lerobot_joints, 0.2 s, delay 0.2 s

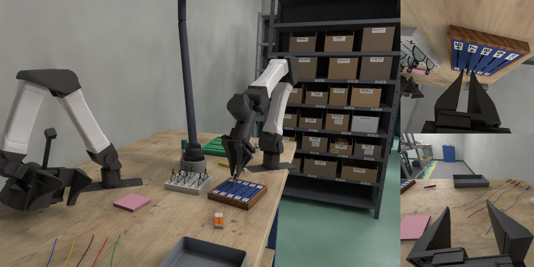R joints -63 25 132 75 13 22, 294 -382 116, 79 60 -14, 62 -74 27, 75. L joints 55 -21 140 24 93 4, 223 72 60, 37 -47 -80, 78 63 0, 16. Camera 1004 -296 388, -93 30 -23, 30 95 1
{"right_j1.pos": -62.6, "right_j2.pos": 24.7, "right_j3.pos": 132.2, "right_j4.pos": 74.8, "right_j5.pos": 12.8, "right_j6.pos": 21.7, "right_grip.pos": 100, "left_j1.pos": 55.5, "left_j2.pos": -20.6, "left_j3.pos": 140.4, "left_j4.pos": 23.6, "left_j5.pos": 92.5, "left_j6.pos": 3.5, "left_grip.pos": 21}

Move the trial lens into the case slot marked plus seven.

{"right_j1.pos": -62.6, "right_j2.pos": 24.7, "right_j3.pos": 132.2, "right_j4.pos": 74.8, "right_j5.pos": 12.8, "right_j6.pos": 21.7, "right_grip.pos": 100, "left_j1.pos": 55.5, "left_j2.pos": -22.8, "left_j3.pos": 139.0, "left_j4.pos": 27.6, "left_j5.pos": 92.3, "left_j6.pos": 3.5, "left_grip.pos": 44}
